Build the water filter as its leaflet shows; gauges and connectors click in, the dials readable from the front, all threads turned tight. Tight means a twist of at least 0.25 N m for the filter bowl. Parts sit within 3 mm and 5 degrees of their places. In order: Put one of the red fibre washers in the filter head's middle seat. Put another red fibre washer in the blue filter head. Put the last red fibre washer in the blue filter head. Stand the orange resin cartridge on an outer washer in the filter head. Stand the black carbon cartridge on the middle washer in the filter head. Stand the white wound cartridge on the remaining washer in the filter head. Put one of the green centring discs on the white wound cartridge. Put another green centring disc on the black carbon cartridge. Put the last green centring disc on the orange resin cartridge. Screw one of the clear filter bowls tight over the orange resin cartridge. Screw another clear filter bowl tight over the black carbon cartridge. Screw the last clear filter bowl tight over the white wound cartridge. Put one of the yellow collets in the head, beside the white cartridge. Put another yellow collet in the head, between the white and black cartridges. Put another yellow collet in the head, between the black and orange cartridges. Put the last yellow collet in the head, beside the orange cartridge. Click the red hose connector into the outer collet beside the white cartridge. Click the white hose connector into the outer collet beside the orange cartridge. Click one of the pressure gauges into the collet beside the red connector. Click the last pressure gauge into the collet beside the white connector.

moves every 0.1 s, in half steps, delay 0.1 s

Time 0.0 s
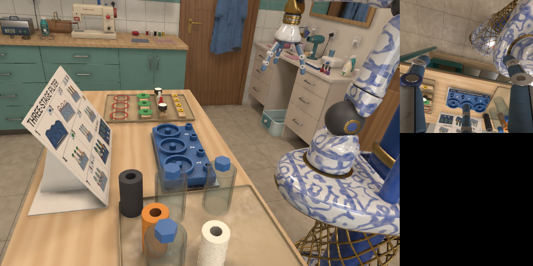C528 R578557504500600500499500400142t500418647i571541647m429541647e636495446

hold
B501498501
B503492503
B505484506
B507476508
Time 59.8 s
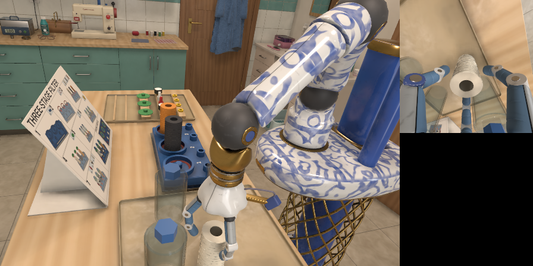C528 R517607347500600500433500426070t500457647i537521646m463522647e573503390

Rt500512499i490494500m511494499
Rt500504499i496498499m504497499
Rt500507498i491495497m509494497
Rt500512497i485492495m515491495
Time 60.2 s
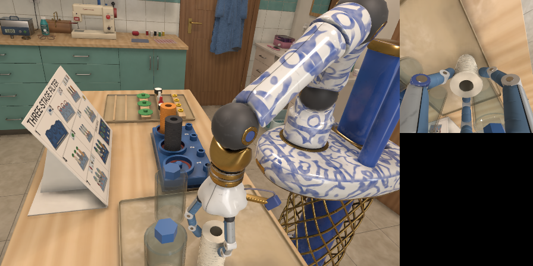C528 R517607347500600500433500426052t500467646i530517646m471517646e573503390

Rt500514496i483490494m517490494
Rm517491494
R500490500
R500472500
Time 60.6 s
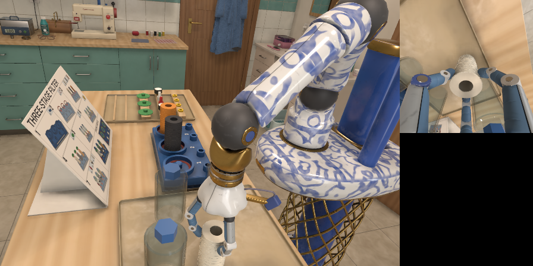C528 R517606347500600500433500426049t500468646i529516646m472516646e573503391

R500446504
R498420508
R489410531
R480414563e509458547
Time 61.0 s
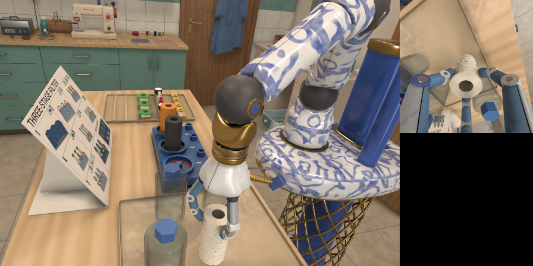C528 R516591350500600500433500426049t500468646i529516646m472516646e575497397

R473420585
R472424592
R468426597
R467428599
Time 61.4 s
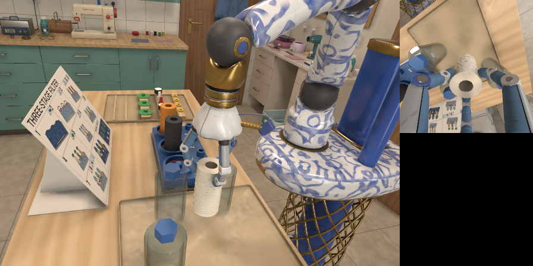C528 R510574368500600499433499426049t500468646i529516646m472516646e576487410

R467440604
R466460609
R463492608
R466530605e488496520
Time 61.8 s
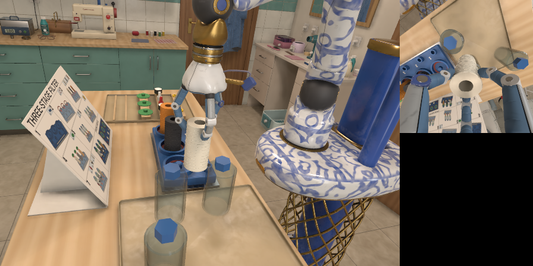C528 R503566391500600499433499426049t500468646i529516646m472516646e576482422

R466554605e480502509
R468562601e473506505
R470564596
R470564591
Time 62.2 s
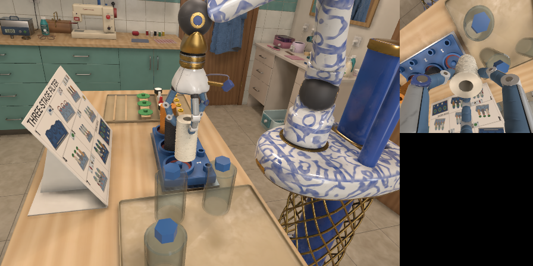C528 R496579413500600500433500426049t500468646i529516646m472516646e570484423

R477556571
R487548543
R496532518
R498514505
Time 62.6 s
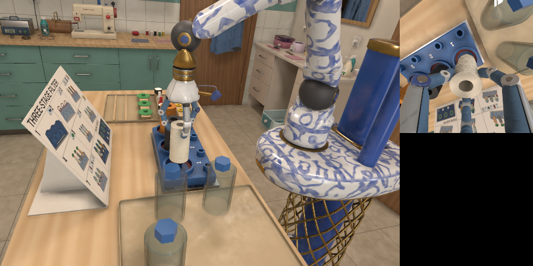C528 R492589424500600500433500426049t500468646i529516646m472516646e563486423

hold
hold
hold
R503518501
R503536501
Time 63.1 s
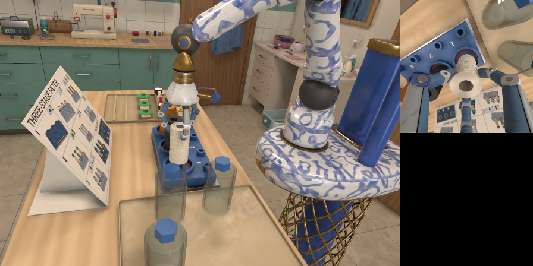C528 R492590424500600500433500426049t500468646i529516646m472516646e563487422

R501538502
R501530502
R500516500
hold
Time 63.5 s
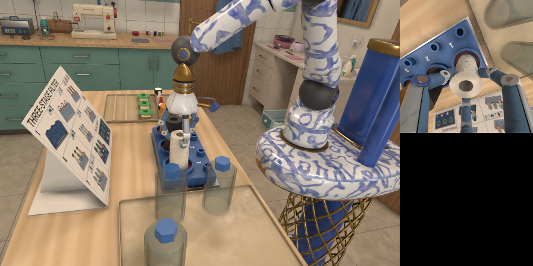C528 R492598424500600500433500426049t500468646i529516646m472516646e560489421

Rt500513496i484492495m516490494
hold
Rt500510497i488494496m512492496
Rt500503499i496497499m504497499
Rt500499500i501500500m500501500
Rt500499500m499501500
Rt500498500i501501500m499501500
Rt500498500i502501500m498501500
Rt500494500i505503500m495502500
Rt500491500i508505500m492504500
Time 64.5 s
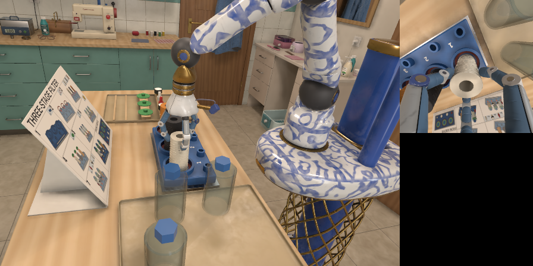C528 R492598424500600500433500426055t500465646i532518646m469518646e560489421

Ri506504500
hold
Rt500498500
hold
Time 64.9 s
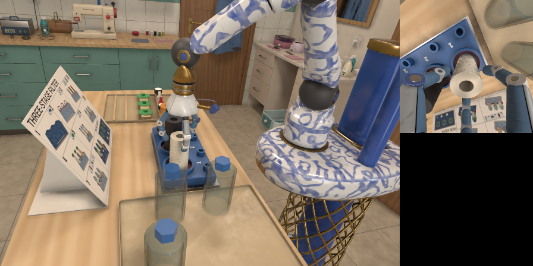C528 R492598424500600500433500426071t500457646i538522646m462522646e560489421

R500496500
R501478502
R501458502
R500450500e521488509
R500452500e519490506
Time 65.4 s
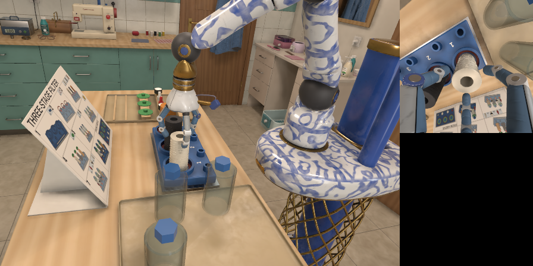C528 R492592424499600500433500426071t500456646i538522646m462522646e563486423

R500470500
hold
hold
hold
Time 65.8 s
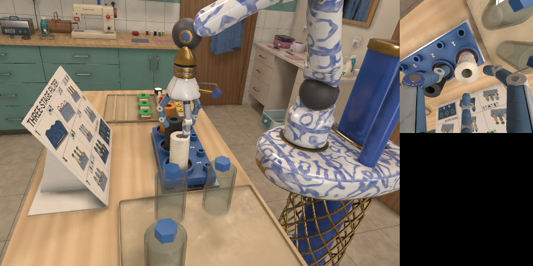C528 R492586424500600500433500426071t500456646i538522646m462522646e565485423

hold
B500495500
B500486500
B500475500
